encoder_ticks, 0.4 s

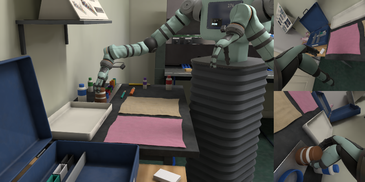R joints 29 37 -16 68 68 -59 -21, 567 -354 75, 15 -19 -97, 81 59 1, 41, tips 12 12 104, 17 66 105, 3 65 105. L joints 20 26 -12 137 80 -149 94, 383 203 258, 0 0 -100, -100 0 0, 81, tips 13 10 103, 18 -89 104, 3 -90 105. Torso joints 400. Base. Camera 1230 736 413, -62 -74 -26, -77 64 0
2374,2471,1866,2819,2817,1371,1805,41,12,12,104,17,66,105,3,65,105,2281,2344,1912,3612,2955,358,3115,81,13,10,103,18,-89,104,3,-90,105,400,0,0,2048

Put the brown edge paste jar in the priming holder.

2373,2467,1864,2809,2814,1381,1795,45,12,10,104,18,69,105,3,67,105,2281,2344,1912,3611,2955,358,3115,81,13,10,103,18,-89,104,3,-90,105,400,0,0,2048
